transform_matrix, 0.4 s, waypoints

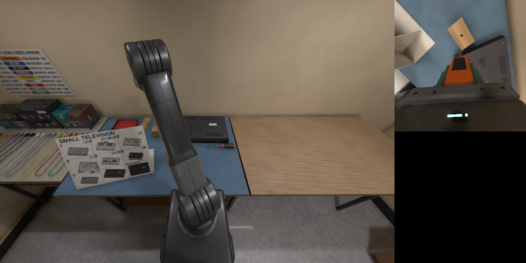R 601 231 240, 0 0 -100, 94 -34 0, 42. Base. Head 0 45. Camera -86 1 757, 71 0 -71, 0 -100 0
matrix: 0.340 0.941 0.001 0.601 0.941 -0.340 0.003 0.231 0.003 0.000 -1.000 0.240; gripper: 0.042
base: 0.000 0.000 0.000
head: 0.001 0.785

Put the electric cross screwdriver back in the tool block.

matrix: -0.161 0.987 -0.002 0.634 0.987 0.161 0.008 0.290 0.008 -0.001 -1.000 0.233; gripper: 0.032
